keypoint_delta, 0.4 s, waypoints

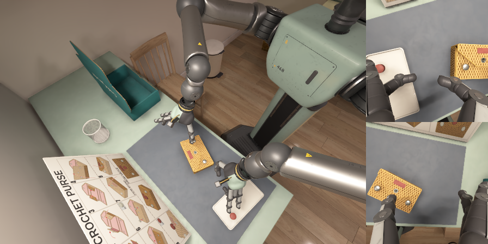R -64 650 337, -29 94 -19, -82 -14 55, 126, tips 0 -76 145, 23 102 130, 0 74 147, -23 102 130. L 109 717 136, -35 94 -3, -34 -10 94, 39, tips 0 29 127, 23 -102 130, 0 -27 131, -23 -102 130. Base. Camera 801, -5 86 51, 100 6 0

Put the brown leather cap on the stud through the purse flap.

R477484542509504513495496487t500499500i500501499m500500500r500501499 L517513414531511498518504506t500497501i500500500m500504500r500500500 B500500500
